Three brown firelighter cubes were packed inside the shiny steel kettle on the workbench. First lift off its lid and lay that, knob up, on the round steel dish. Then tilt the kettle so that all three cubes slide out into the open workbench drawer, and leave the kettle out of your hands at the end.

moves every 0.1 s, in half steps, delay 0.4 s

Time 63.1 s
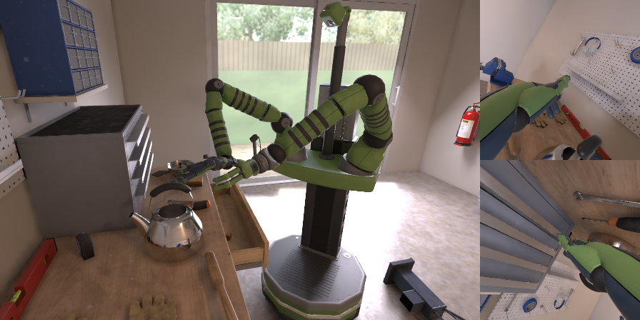C521 R443590511455427449456568441031t563622585i527662612m504674619e469533600 L480587444407535491498519598000t574388591i522420622m505417629e607522485

hold
hold
hold
hold
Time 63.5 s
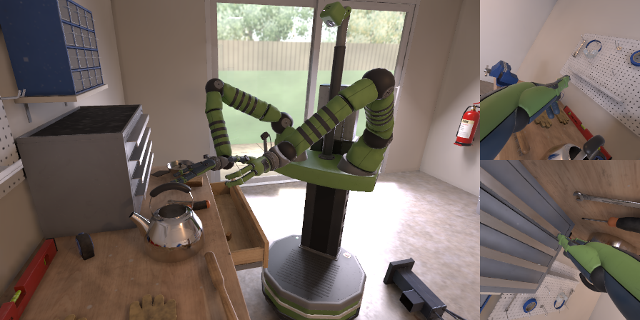C521 R443590512455427449456568441031t563622585i527662612m504674619e469533600 L487586446407536491498518598000t574388591i522420622m505417629e614517485

hold
hold
hold
hold
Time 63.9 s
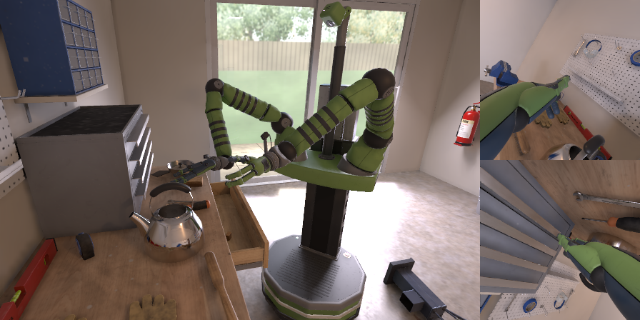C521 R443590511455427449456568441031t563622585i527662612m504674619e469533600 L487586446407536492498518598000t574388591i522420622m505417629e614516485

hold
hold
hold
hold
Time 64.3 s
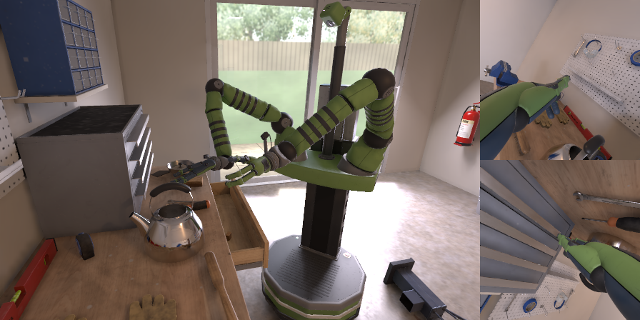C521 R443590511455427449456568441031t563622585i527662612m504674619e469533600 L487586446407536492498518598000t574388591i522420622m505417629e614516485

done
